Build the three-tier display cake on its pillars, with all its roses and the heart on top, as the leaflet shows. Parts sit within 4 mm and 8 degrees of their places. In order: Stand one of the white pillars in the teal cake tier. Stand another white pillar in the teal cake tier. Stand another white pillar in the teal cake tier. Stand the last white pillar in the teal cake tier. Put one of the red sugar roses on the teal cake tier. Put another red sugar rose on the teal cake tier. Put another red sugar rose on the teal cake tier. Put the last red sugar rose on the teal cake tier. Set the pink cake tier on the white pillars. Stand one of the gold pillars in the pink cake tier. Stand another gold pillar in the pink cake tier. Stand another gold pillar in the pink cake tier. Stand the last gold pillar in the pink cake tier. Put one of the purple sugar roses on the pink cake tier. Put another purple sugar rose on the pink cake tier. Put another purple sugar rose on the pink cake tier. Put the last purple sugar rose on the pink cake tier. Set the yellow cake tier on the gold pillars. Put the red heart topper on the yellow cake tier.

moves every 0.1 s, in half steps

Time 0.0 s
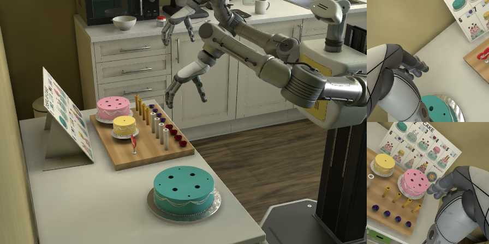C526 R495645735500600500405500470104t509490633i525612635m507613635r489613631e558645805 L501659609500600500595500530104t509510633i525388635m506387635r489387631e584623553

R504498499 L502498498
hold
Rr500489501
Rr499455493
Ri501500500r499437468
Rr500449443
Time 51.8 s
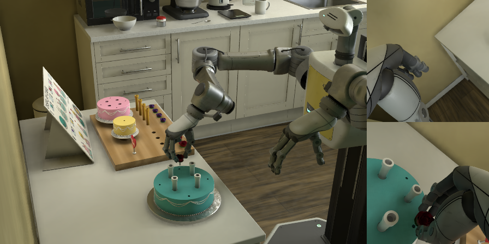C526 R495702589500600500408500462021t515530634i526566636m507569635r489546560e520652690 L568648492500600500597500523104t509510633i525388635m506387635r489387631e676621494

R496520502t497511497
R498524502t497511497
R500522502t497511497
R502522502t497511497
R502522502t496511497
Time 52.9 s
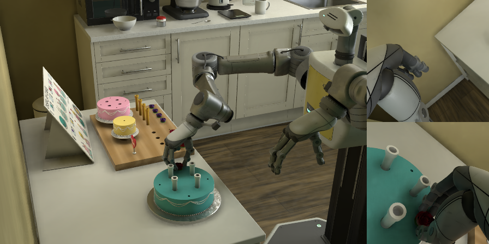C526 R494710589500600500408500462021t515530634i526567636m507569635r489546560e520658690 L568648492500600500597500523104t509510633i525388635m506387635r489387631e676621494

Rt500499500i500501500m500501500
R502500502
Ri500501500m500501500
Rt500499500i500501500m500501500
Rt500498500i500503500m500503500
Rt499494500i499509500m500507500r500499503
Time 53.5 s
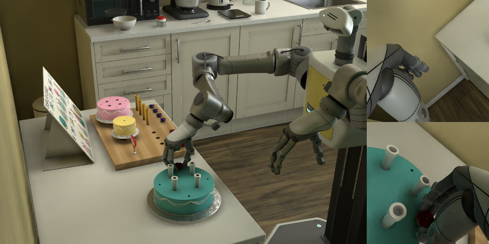C526 R494710589500600500408500462027t515527634i526569636m507572635r489546560e520658690 L568648492500600500597500523104t509510633i525388635m506387635r489387631e675621494

R502496502t499491500i499512500m500509500r500498506
R502482502t499494500i500508500r500497507e500484498 Le496500500
R502466504t500498500r500499506
R501456510500494500500t500501500r500500505
R502456522500486500500r500500503
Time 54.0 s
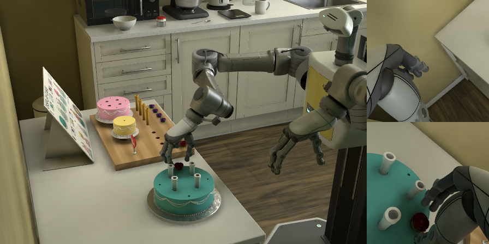C526 R494705590500600500408500460044t514520634i526580636m507580635r489544569e520653691 L568648492500600500597500523104t509510633i525388635m506387635r489387631e676621495

R499468552498480500500
R498484580500476500500i499500500r500500501
R499498598500476500500e514494606
R500506602500478500500e522494611
R500512602500480498500 Le492504495
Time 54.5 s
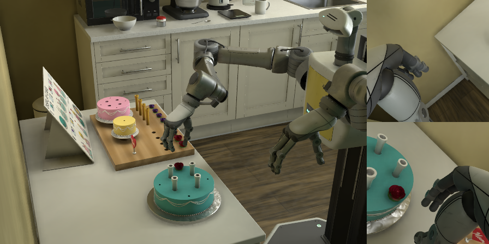C526 R494701610499600499419499442043t514521634i525580636m507581635r489544571e523651716 L568648493500600500597500523104t509510633i525388635m506387635r489387631e675622494

R498516602500482498500
R498518602500486500500
R500524602500486498500
R498520600500486498500
R498522600500484498500
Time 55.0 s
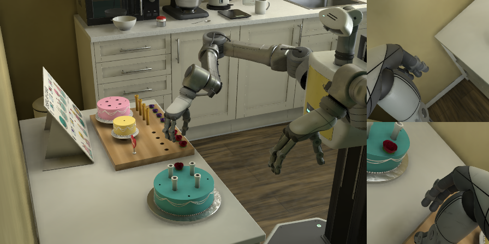C526 R493706635500600499427499431043t514521634i525580636m507581635r489544571e535651743 L568648493500600500597500523104t509510633i525388635m506387635r489387631e675622494

R501524599500482500500
R499524594500482500500
R500524580500482500500
R500524562502482500500
R500520538502484498500
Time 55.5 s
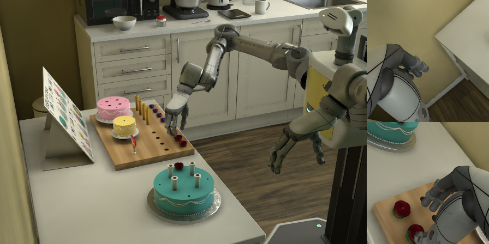C526 R493714660499600499441499419043t514521634i525580636m507581635r489544571e548648759 L568648493500600500597500523104t509510633i525388635m506387635r489387631e675622494

R500514520500488498500
hold
R502500504
hold
hold
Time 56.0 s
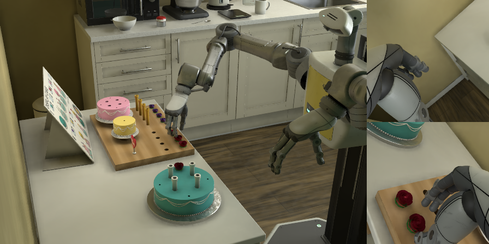C526 R493716663500600499446500416043t514521634i525580636m507581635r489544571e549648760 L568648493500600500597500523104t509510633i525388635m506387635r489387631e675622494

R502514500t500502500i500497500m500498500
R502528498t501505500i500494500m500495500e493510493
R502530500i500494500m500495500e493512493
R500524500502498502500t501504500i500494500m500495500
R502514500t501504500i500494500m500495500
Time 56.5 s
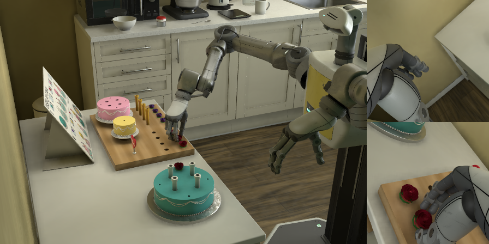C526 R493722663500600500446500416031t515526634i525573636m507574635r489544571e548650760 L568648493500600500597500523104t509510633i525388635m506387635r489387631e675621494

R502504502500500500500i500494500m500495500
R502498502t500499500i500499499m500495500
Ri500500499m500495500
Rt500503499i500496499m500499499
Rt501509498i500493499m500498498r500500499
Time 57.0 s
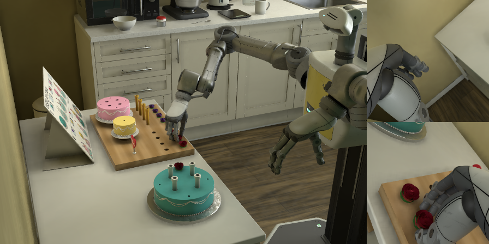C526 R493722663500600500446500416028t514526634i526570635m507570635r489544571e548651760 L568648493500600500597500523104t509510633i525388635m506387635r489387631e675621494

Rt501512498i499493499m499497498r500500497
R502496502t501511498
R502484502t501510498r500500497
R500472502t500509498i499493498m500496499r500500497
R502464500t500509498r500500497
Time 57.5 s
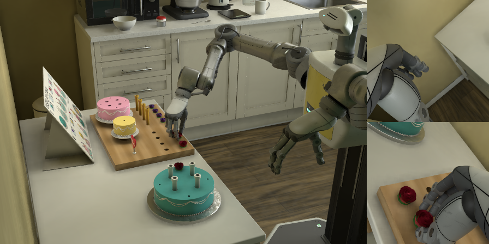C526 R493719663500600500446500416024t515528634i526569636m506569635r489544566e548649760 L568648493500600500597500523104t509510633i525388635m506387635r489387631e675621494

R502458498t500509498r500500497
R503444494500496500500t500509498r500501497
R503430486500492500500t500509498r500501497
R505420466500488500500t500510498i499493498r500501497
R507422446500488500500t500510498m500497499
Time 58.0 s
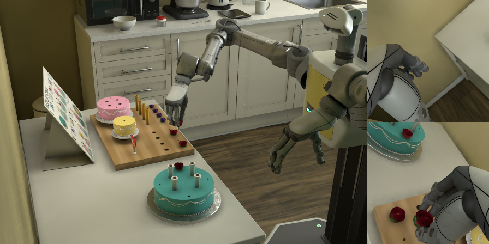C526 R493701657499600500452500412023t515529634i525568635m507568635r489545562e547641758 L568648493500600500597500523104t509510633i525388635m506387635r489387631e675621494

R507434428500486500500t500510498m500496499r500501498
R508450414500486500500t500510498e454480437
R509464406500488500500t500510498i499493498r500501499
R511474403500488500500t500511498
R511484401498488500500t500511497
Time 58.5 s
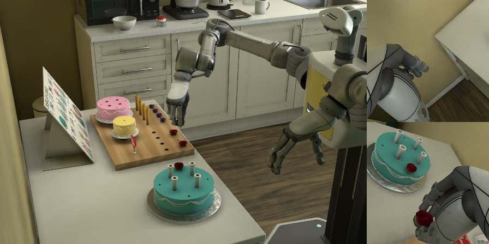C526 R495691632500600501463501407022t515530634i525568635m507568635r489546560e536637741 L568648492500600500597500523104t509510633i525388635m506387635r489387631e675622494

R511490401498490500500t499511497i499493498
R509494400498490502500t499511497e460502414
R509498400500488502500t499511497
R511498401500488502500t499511498
R511498401498488502500t499511498
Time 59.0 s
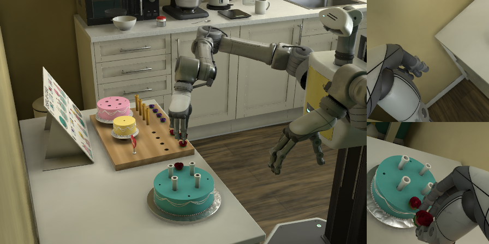C526 R498690604500600501473501404022t515530634i526568635m507568635r489546560e525638717 L568648492500600500597500523104t509510633i525388635m506387635r489387631e675622494

R510496400498490502500t499510498
R510496400498490500500t499511497e485502402
R511498403498490500500t499511497e490502399
R511500401498492502500t499511497e496504399
R509504402498492502500t498510497i499492498
